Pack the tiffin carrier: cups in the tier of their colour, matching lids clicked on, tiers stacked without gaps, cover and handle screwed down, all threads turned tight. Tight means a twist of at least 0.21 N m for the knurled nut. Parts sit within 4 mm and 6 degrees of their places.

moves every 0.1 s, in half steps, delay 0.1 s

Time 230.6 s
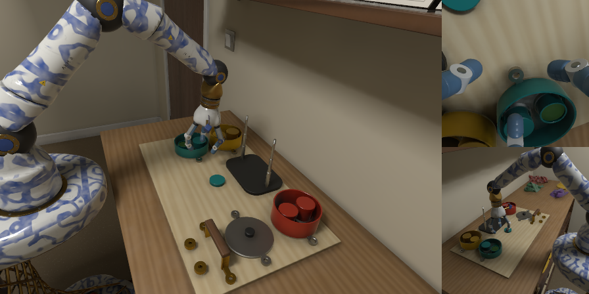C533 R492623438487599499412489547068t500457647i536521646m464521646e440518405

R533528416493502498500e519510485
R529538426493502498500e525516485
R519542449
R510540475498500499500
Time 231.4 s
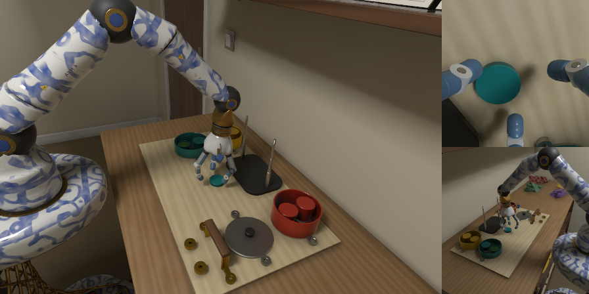C533 R501634417488599494413493549068t500457647i536521646m464521646e447522401

R499514498
R499528498498500501500
R500528500
R498522501
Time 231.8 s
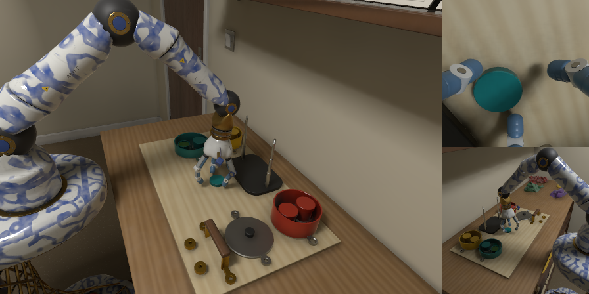C533 R501638416488599493413493549068t500457647i536521646m464521646e449524401

hold
hold
R500502500t500503499i498499500m502499500
Rt500509500i493496500m507496500
Rt500512500i490494500m510494500
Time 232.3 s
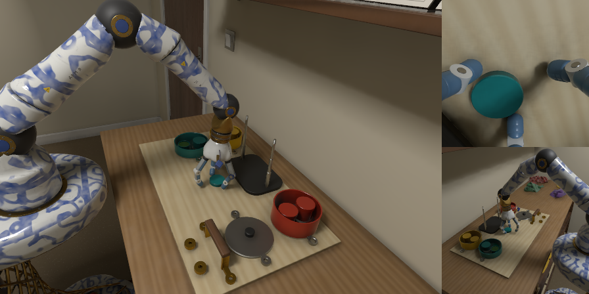C533 R501639417488599493413493548068t500458647i536521646m464521646e449525402

Rt500512500i490494500m510494500
Rt500499500i496498500m499500500
Rt500502499m502498499
Rt500506498i497498499m506495498
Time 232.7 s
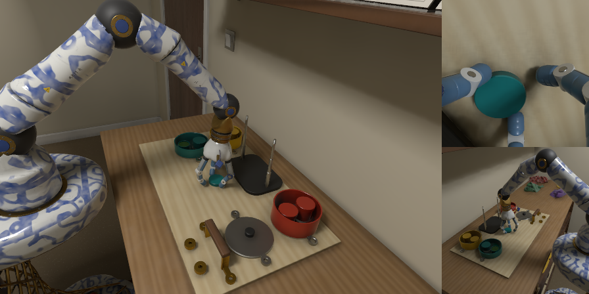C533 R501639417488599493413493549053t500466647i526515646m467520647e449525402

hold
R499498498
R499480498t500505499
R499456502
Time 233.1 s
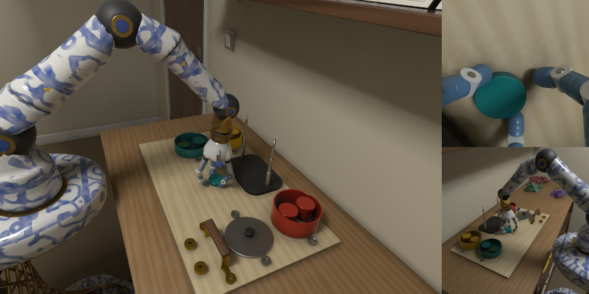C533 R501639417488599493413493549050t500467647i524514646m467520647e449525402

R488432518
R475426536
R458446557
R446474575
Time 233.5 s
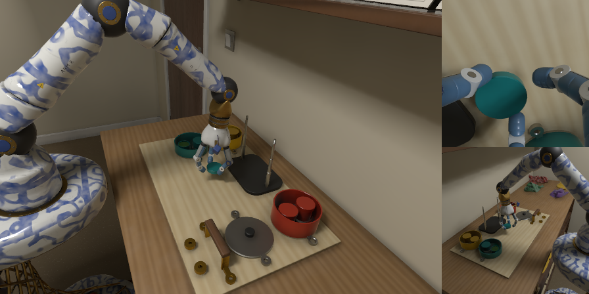C533 R498627420489599493413493549050t500467647i523513646m467521647e443518401

R442490582500500500500e465490539
R440498583
R440500583
R442500582
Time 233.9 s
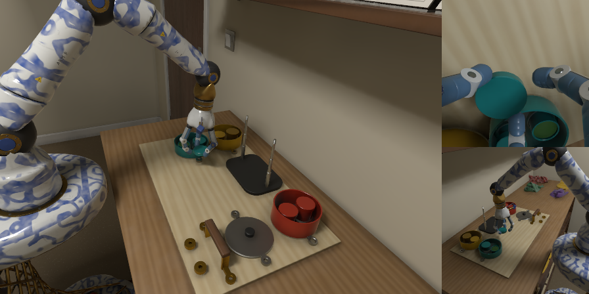C533 R486623437489599493413494549050t500467647i523513646m467521647e435515408

R442502582500500500500
R443508580
R458518559
R475522536
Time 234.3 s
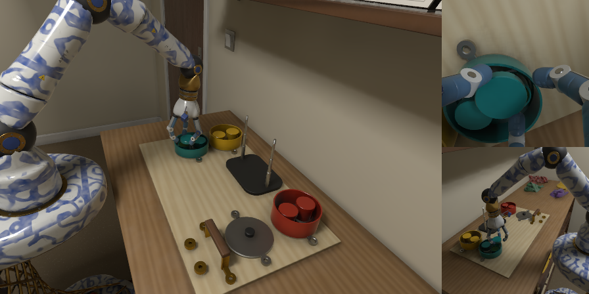C533 R473624455489599492413494549050t500467647i523513646m467521647e430516415

R488514516
hold
R500500500
hold
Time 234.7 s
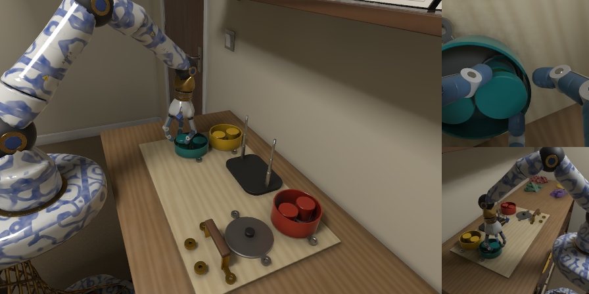C533 R469627460489599493413494549050t500467647i523513646m467521647e429518418

hold
hold
R501514498
R503528497
R504528499
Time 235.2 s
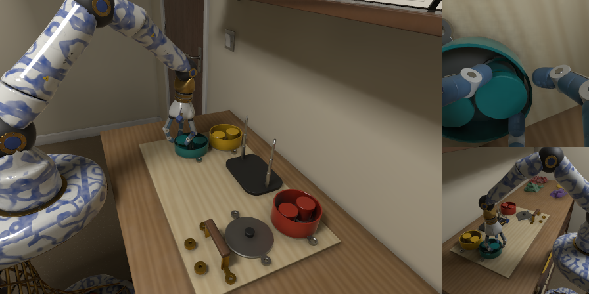C533 R469629460489599493413494549050t500467647i523513646m467521647e430518419

R502522499
R502512499
hold
hold
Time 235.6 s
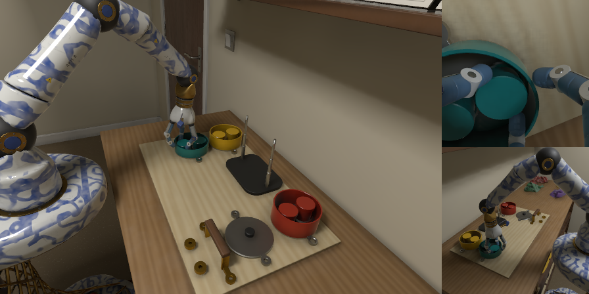C533 R470633460489599493413494549050t500467647i523513646m468521646e432521420

Rt500503499m504495499
Rt500501500m501498500
Rt500499500m499500500
Rt500499500i501501500m499501500
Rt500498500i502501500m498501500
Rt500497500i503502500m498501500
Rt500494500i507504500m494502500
Rt500493500i511506501
Rm496500500
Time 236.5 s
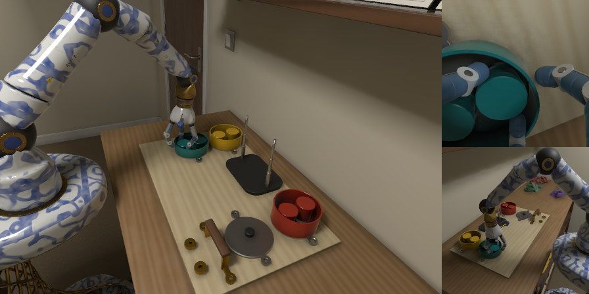C533 R470633460489599493413494549057t500463647i526515646m465523647e432521420

Ri507504501m500499500
R498496501m502498500
R498480501m503498500
R495464505m502498500
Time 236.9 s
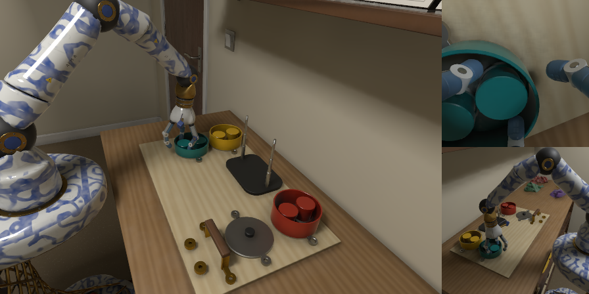C533 R470633460489599493413494549069t500458647i536520647m462523647e432521420

R486464516501500502500
R476478525502500506500
R475498530502500508500e494508514
R476514527502500508500
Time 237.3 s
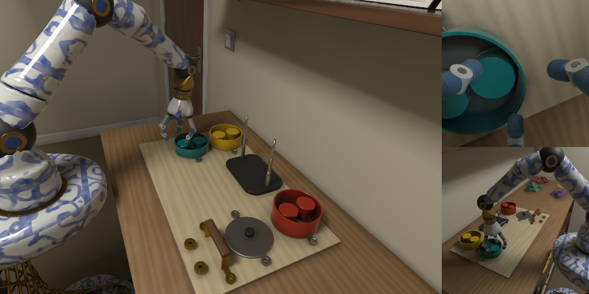C533 R467627463487599494413492549068t500458647i536521647m463521647e429518419

R486516516
R495512504
R498508501
R500506500
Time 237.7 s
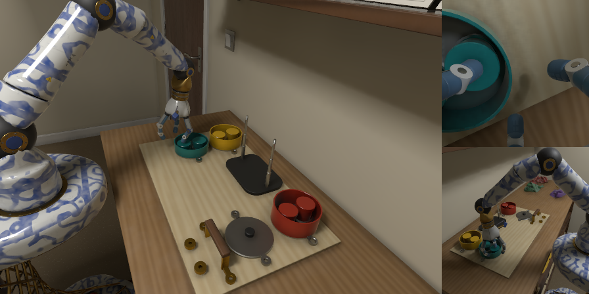C533 R463629467484599494413489549068t500458647i536521647m463521647e429520422

R500506500
R500510500
R500514500
R500518500
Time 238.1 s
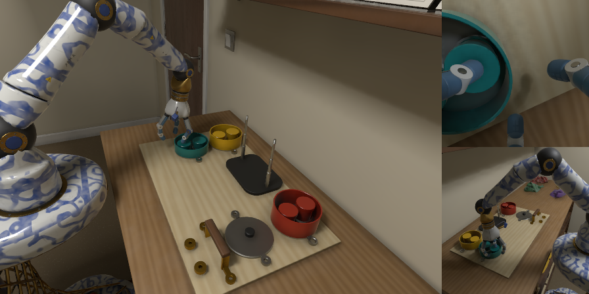C533 R464630467485599494413489549068t500459646i536521647m463521647e429521422

R498522501
R497524503501500504500
R497522503
Rt500496502
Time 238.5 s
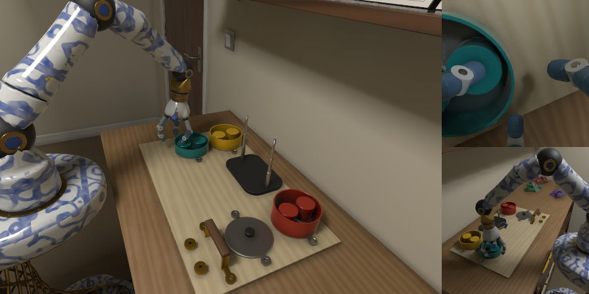C533 R464631467487599494413491549067t500460645i536521647m463521647e429521423

hold
hold
R498498501t500489503i505503500m495502500
R499474496502500508500t500481502i510506500m491505500
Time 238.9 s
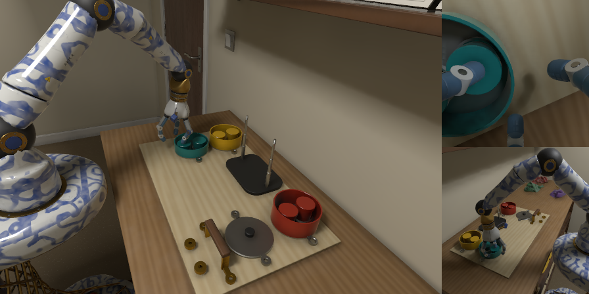C533 R464631467487599493413492549067t500460645i536521647m463521647e428521423

R509450466502506501500t500475500i514508500m486508500
R519440435505514496500i516509500m484509500
R524454413504518493500t500487499i516509500m484510500
R527474403502520491500t500488500i516509500m484510500
